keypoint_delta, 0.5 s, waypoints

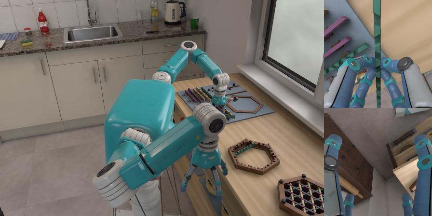R 108 630 640, 0 100 0, 90 0 43, 126, tips 0 -73 123, 72 0 123, 0 72 123, -72 0 123. L 292 891 1421, 0 100 0, 52 0 -86, 9, tips 0 11 122, 11 0 123, 0 -11 123, -12 0 123. Base. Camera 974, -1 51 86, 100 3 0

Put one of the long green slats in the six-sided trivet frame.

R500500500t500500500m500500500 L580499336503501515498501485t500489494i483500490m500519489r517500490 B500500500
